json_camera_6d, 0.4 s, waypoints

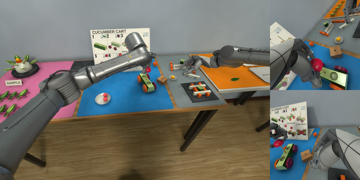R 283 -115 709, -70 55 46, -9 -70 71, 17, tips 15 28 134, 17 74 135, 7 47 81, -11 44 71. L 74 -122 734, 7 71 70, -42 66 -63, 26, tips 15 -20 122, 17 -78 123, 7 -47 78, -11 -44 70. Base. Camera 556, 0 -71 -71
{"right": {"position": [0.283, -0.115, 0.709], "rotation": [-0.707, -0.455, -0.541, -0.087, -0.704, 0.705], "gripper": 0.017, "thumb": [0.015, 0.028, 0.134], "index": [0.017, 0.074, 0.135], "middle": [0.007, 0.047, 0.081], "ring": [-0.011, 0.044, 0.071]}, "left": {"position": [0.074, -0.122, 0.734], "rotation": [0.906, 0.248, -0.343, -0.417, 0.657, -0.627], "gripper": 0.026, "thumb": [0.015, -0.020, 0.122], "index": [0.017, -0.078, 0.123], "middle": [0.007, -0.047, 0.078], "ring": [-0.011, -0.044, 0.070]}, "base": [0.000, 0.000, 0.000]}

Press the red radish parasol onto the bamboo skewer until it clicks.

{"right": {"position": [0.283, -0.115, 0.709], "rotation": [-0.707, -0.455, -0.541, -0.087, -0.704, 0.705], "gripper": 0.016, "thumb": [0.015, 0.027, 0.134], "index": [0.017, 0.074, 0.135], "middle": [0.007, 0.047, 0.081], "ring": [-0.011, 0.044, 0.071]}, "left": {"position": [0.076, -0.122, 0.735], "rotation": [0.907, 0.251, -0.339, -0.418, 0.649, -0.636], "gripper": 0.024, "thumb": [0.015, -0.021, 0.121], "index": [0.018, -0.077, 0.124], "middle": [0.007, -0.047, 0.078], "ring": [-0.011, -0.044, 0.070]}, "base": [0.000, 0.000, 0.000]}
